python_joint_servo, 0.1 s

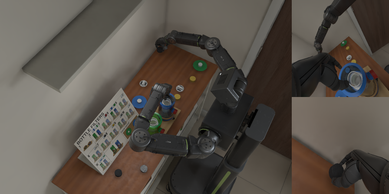R joints 87 47 -111 50 95 -34 14, 678 -440 76, 0 0 -100, 99 -13 0, 24, tips 13 14 104, 12 63 105, 5 38 53, -9 35 47, -18 34 43. L joints 102 35 -92 119 100 -53 2, 395 -24 246, 0 1 -100, -13 99 1, 23, tips 13 -14 105, 13 -64 105, 5 -36 63, -8 -34 56, -18 -33 50. Torso joints 706. Base. Camera 21 826 1704, 28 -45 -85, -85 -53 0
right.servo_j([1.517, 0.815, -1.941, 0.864, 1.659, -0.601, 0.248])
right.gripper.move(0.024)
right.move_thumb(0.013, 0.014, 0.104)
right.move_index(0.012, 0.063, 0.105)
right.move_middle(0.005, 0.038, 0.053)
right.move_ring(-0.009, 0.035, 0.047)
right.move_little(-0.018, 0.034, 0.043)
left.servo_j([1.778, 0.604, -1.603, 2.076, 1.741, -0.923, 0.032])
left.gripper.move(0.023)
left.move_thumb(0.013, -0.014, 0.105)
left.move_index(0.013, -0.064, 0.105)
left.move_middle(0.005, -0.036, 0.063)
left.move_ring(-0.008, -0.034, 0.056)
left.move_little(-0.018, -0.033, 0.050)
torso.move(0.706)
base.move(0.000, 0.000, 0.000)

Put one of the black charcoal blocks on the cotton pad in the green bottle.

right.servo_j([1.530, 0.815, -1.957, 0.869, 1.667, -0.601, 0.251])
right.gripper.move(0.009)
right.move_thumb(0.013, 0.027, 0.102)
right.move_index(0.014, 0.051, 0.103)
left.servo_j([1.782, 0.606, -1.598, 2.076, 1.748, -0.927, 0.031])
left.move_index(0.013, -0.065, 0.105)
left.move_middle(0.005, -0.037, 0.062)
torso.move(0.708)
